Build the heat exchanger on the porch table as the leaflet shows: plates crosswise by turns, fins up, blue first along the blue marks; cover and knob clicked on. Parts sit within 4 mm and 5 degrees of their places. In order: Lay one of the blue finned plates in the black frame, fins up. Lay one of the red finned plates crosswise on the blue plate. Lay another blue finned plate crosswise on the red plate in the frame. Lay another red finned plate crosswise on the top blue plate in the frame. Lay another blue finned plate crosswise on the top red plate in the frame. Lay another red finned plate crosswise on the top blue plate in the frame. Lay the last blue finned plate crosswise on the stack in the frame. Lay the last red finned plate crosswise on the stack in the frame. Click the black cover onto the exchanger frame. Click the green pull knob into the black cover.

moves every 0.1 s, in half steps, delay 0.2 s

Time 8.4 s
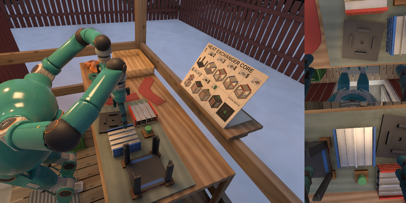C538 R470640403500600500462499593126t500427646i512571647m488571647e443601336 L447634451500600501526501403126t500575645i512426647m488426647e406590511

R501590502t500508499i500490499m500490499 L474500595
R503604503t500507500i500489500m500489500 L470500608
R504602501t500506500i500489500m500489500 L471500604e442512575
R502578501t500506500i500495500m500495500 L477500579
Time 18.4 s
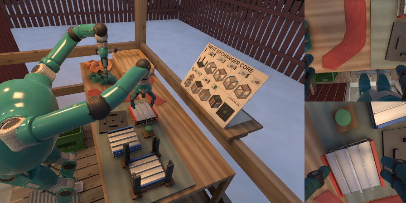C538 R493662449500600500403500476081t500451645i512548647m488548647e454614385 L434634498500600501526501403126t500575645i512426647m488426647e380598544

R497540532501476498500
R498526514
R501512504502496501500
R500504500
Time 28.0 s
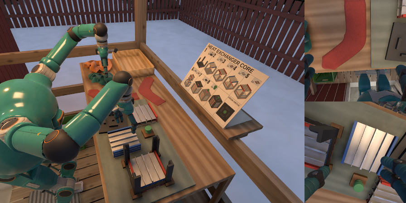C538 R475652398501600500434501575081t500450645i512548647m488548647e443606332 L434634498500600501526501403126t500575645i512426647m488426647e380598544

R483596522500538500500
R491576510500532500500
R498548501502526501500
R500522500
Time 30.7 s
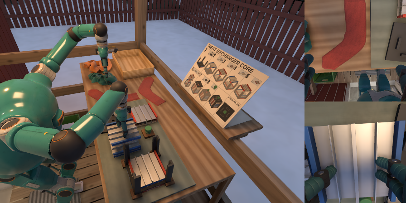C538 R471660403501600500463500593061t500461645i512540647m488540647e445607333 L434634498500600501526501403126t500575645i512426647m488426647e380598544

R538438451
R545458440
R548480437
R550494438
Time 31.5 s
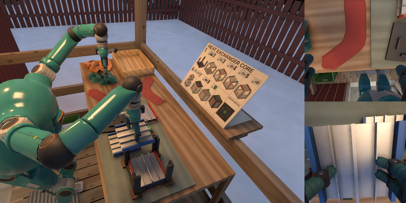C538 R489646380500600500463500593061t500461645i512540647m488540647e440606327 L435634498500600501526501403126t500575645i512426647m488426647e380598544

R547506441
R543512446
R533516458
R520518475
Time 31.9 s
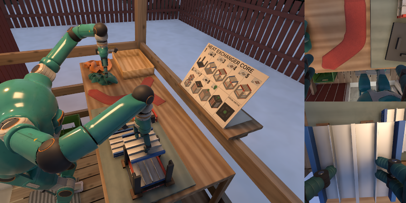C538 R500648366500600500463500593061t500461645i512540647m488540647e441609325 L435634498500600501526501403126t500575645i512426647m488426647e380598544

R508510488
hold
R500500500
hold
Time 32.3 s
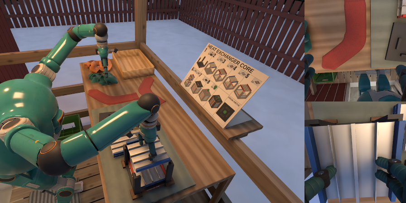C538 R502650363500600500463500593061t500461645i512540647m488540647e441610325 L434634498500600501526501403126t500575645i512426647m488426647e380598544

hold
R499508502
R499514502
R500518500
R500516500
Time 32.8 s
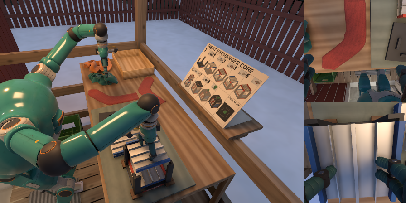C538 R502651364500600500463500593061t500461645i512540647m488540647e441610324 L434634498500600501526501403126t500575645i512426647m488426647e380598544

R500516500
R500518500
R500530500
R500544500
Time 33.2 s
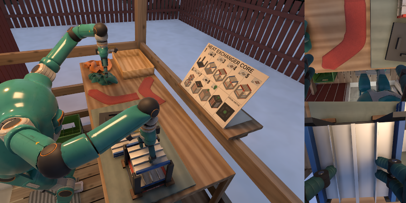C538 R502655364501600500463500593061t500461645i512540647m488540647e441612323 L434634498500600501526501403126t500575645i512426647m488426647e380598544

R500560500
R500568500e500514492
R501558498
R500542500
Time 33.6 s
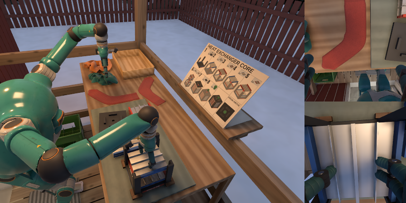C538 R502667364500600500463500593061t500461645i512540647m488540647e441615322 L435634498500600501526501403126t500575645i512426647m488426647e380598544

R500530500
R500518500
R500512500
R500508500
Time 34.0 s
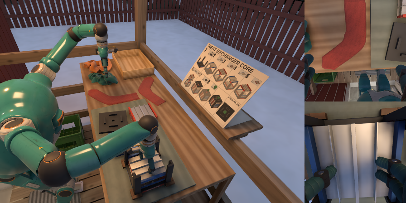C538 R502675364500600500463500593061t500461645i512540647m488540647e441617321 L435634498500600501526501403126t500575645i512426647m488426647e380598544

R500504500
hold
hold
R500500500499500502500t500519497i500484498m500485498
R500496500t500500501i500499500m500499500
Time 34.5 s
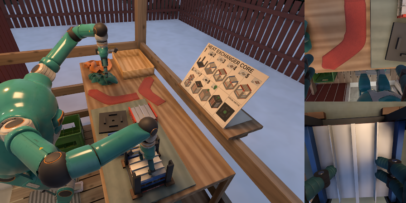C538 R502676364500600500463500593061t500461645i512540647m488540647e441617321 L434634498500600501526501403126t500575645i512426647m488426647e380598544

R500488500t500499500i500501500m500501500
R499478502t500498500i500503500m500503500
R499462504500498500500t500498499i500504500m500504500
R500450508500492500500t500492500i500508500m500508500
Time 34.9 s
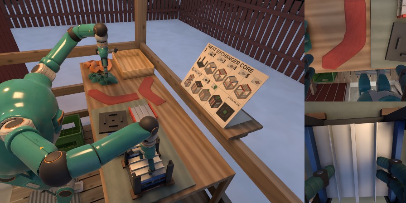C538 R502673364500600500463500593066t500459646i512541647m488542647e441617321 L435634498500600501526501403126t500575645i512426647m488426647e380598544

R498442527500482500500i500506500m500506500
R495440544500472500500
R493440565500464500500
R492440577500462500500t500499500
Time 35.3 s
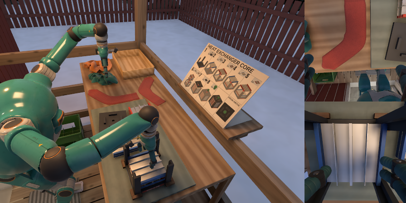C538 R501660370500600500448500586080t500451646i512548647m488548647e442613325 L434634498500600501526501403126t500575645i512426647m488426647e380598544

R492442583500462500500e520470558
R492448583500464500500
R490462583500464500500
R491478581500462500500
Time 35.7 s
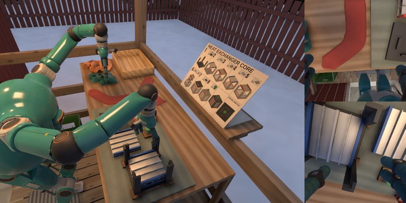C538 R500649386500600500429500570080t500451646i512548647m488548647e447608337 L434634498500600501526501403126t500575645i512426647m488426647e380598544

R493490581500462500500
R492496583500462500500
R492500583500464500500
R492500583500464500500
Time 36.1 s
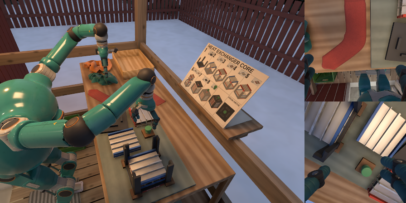C538 R498646403500600500412500548081t500451646i512548647m488548647e451607349 L434634498500600501526501403126t500575645i512426647m488426647e380598544

R492504583500464500500
R492510583501462498500
R492526583501462498500
R492540583500462500500
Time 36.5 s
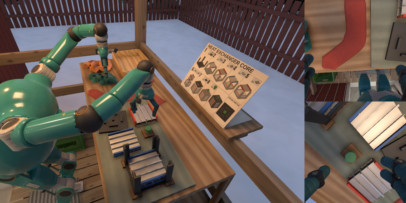C538 R496647421500600499402500522081t500451646i512548647m488548647e453607364 L434634498500600501526501403126t500575645i512426647m488426647e380598544

R493554581500464500500
R493560581500464500500
R491560581500462500500
R491560581502462499500
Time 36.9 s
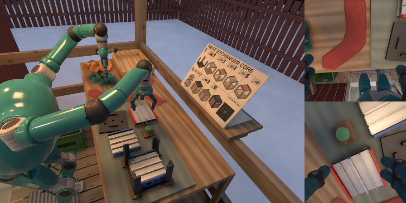C538 R495658439500600499400500494081t500451646i512548647m488548647e455613378 L435634498500600501526501403126t500575645i512426647m488426647e380598544

R492558569502464499500
R494556555500468500500
R497542532500478500500
R500528515501488498500
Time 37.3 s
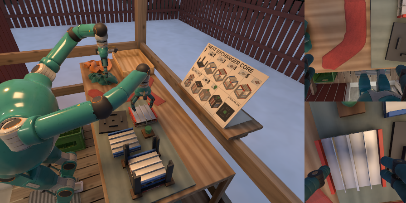C538 R493670454499600500405499468081t500451646i512548647m488548647e454620391 L434634498500600501526501403126t500575645i512426647m488426647e380598544

R501512502
hold
hold
R499518502t500504500i500496500m500496500
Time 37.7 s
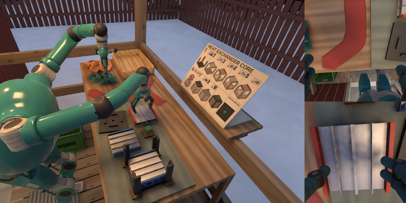C538 R493674456500600500407500463081t500451646i512548647m488548647e454622393 L434634498500600501526501403126t500575645i512426647m488426647e380598544

R500534500t500505500m500495500
R500530500i500496500
R500514500i500495500m500495500
R500504500t500502500i500495500m500495500
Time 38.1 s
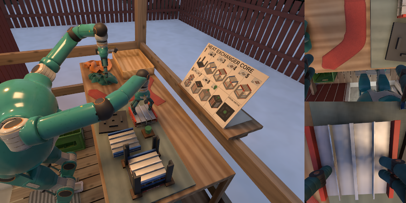C538 R493679456500600500407500463073t500455646i512545647m488544647e455624392 L435634498500600501526501403126t500575645i512426647m488426647e380598544

Rt500503500i500495500m500495500
Rt500505500i500495500m500495500
Ri500495500m500499500
Rt500506499m500496499
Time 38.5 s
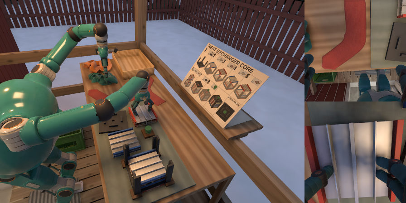C538 R493679456500600500407500463065t500458646i512539647m488540647e455624392 L434634498500600501526501403126t500575645i512426647m488426647e380598544

R500498500t500519497i500486498m500485498
R501490498t500532492i500476495m500475495
R500478492t500535490i500472494m500472494
R502462471t500537489i500471493m500470493
R505448449t500536489i500470493
R507440429
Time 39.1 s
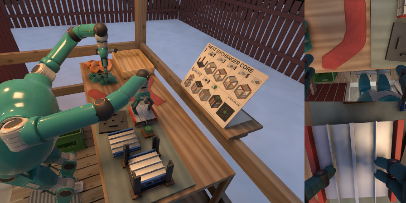C538 R493673452501600500407500463061t500460645i512538647m488539646e455622389 L434634498500600501526501403126t500575645i512426647m488426647e380598544

R509438415e502462421
R508440409e499462420
R508440409499500502500
R510438411
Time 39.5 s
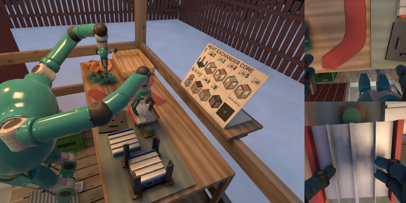C538 R495662436501600500407501463061t500460645i512538647m488538646e456614373 L435634498500600501526501403126t500575645i512426647m488426647e380598544

R510442411
R508454409
R509466407
R510482409
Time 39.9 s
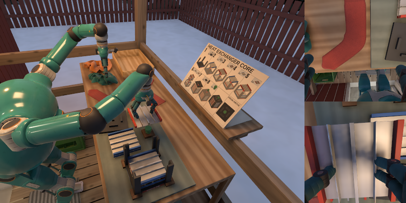C538 R497650414500600500407500463061t500460645i512538647m488538646e454610358 L434634498500600501526501403126t500575645i512426647m488426647e380598544

R510494409
R508500409
R508498409
R508498409
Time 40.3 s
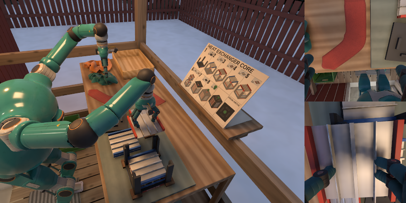C538 R499648397500600500407500463061t500460645i512538647m488538646e451610344 L435634498500600501526501403126t500575645i512426647m488426647e380598544

R508500409
R510500411e472500448
R509500413
R508500423
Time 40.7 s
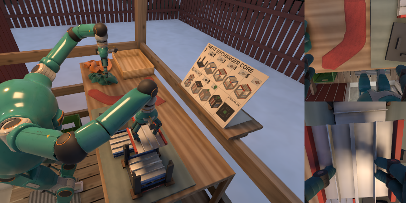C538 R501648375500600500407500463061t500460645i512538647m488538646e446611332 L435634498500600501526501403126t500575645i512426647m488426647e380598544

R506502439
R503506463
R501508484
hold
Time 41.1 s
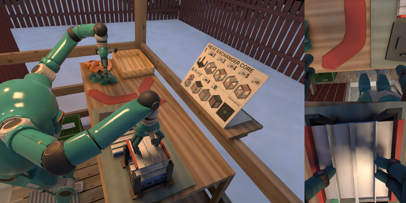C538 R502649364500600500407500463061t500460645i512538647m488538646e442612325 L435634498500600501526501403126t500575645i512426647m488426647e380598544

hold
hold
R502508501
R502516499
R502518499
